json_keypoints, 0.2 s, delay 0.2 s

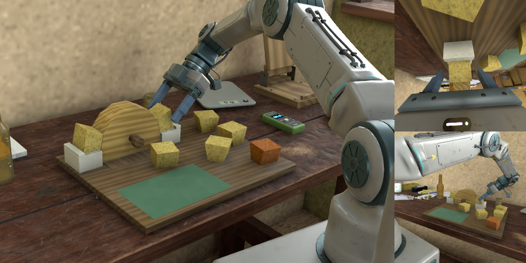R 704 7 95, -12 70 -71, -99 -17 0, 81. Camera -338 581 569, 77 -50 -40, -52 -85 5
{"arm": {"points": [718.1, -76.8, 179.7, 753.8, 15.3, 94.7, 654.0, -1.7, 94.6]}}

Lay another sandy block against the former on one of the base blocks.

{"arm": {"points": [716.6, -115.5, 210.3, 754.2, -39.5, 114.4, 665.2, -45.6, 116.2]}}
